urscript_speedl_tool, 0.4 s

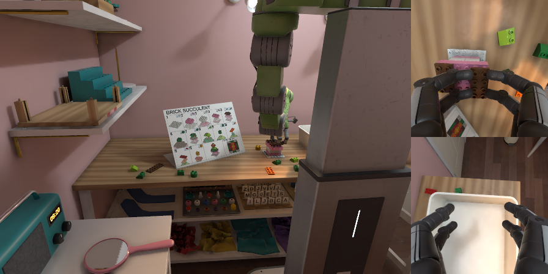R 994 286 1267, 49 87 8, 16 0 -99, 86, tips 18 -51 146, 18 51 147, -18 51 146, -18 -51 147. L 386 480 1224, -2 100 -2, 11 -1 -99, 20, tips 18 18 130, 18 -18 130, -18 -18 130, -18 17 131. Base. Camera 562, 0 34 94, 100 0 0

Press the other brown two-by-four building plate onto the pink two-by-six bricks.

speedl(in_tool([0.000, 0.000, 0.000, 0.00, 0.00, 0.00]), a=5) # right
rq_move(81) # right
set_thumb([0.000, 0.000, 0.000]) # right
set_index([0.000, 0.000, 0.000]) # right
set_middle([0.000, 0.000, 0.000]) # right
set_ring([0.000, 0.000, 0.000]) # right
speedl(in_tool([0.000, -0.001, 0.014, 0.00, 0.00, 0.00]), a=5) # left
rq_move(245) # left
set_thumb([0.000, 0.000, 0.000]) # left
set_index([0.000, 0.000, 0.000]) # left
set_middle([0.000, 0.000, 0.000]) # left
set_ring([0.000, 0.000, 0.000]) # left
set_base([0.000, 0.000, 0.000])
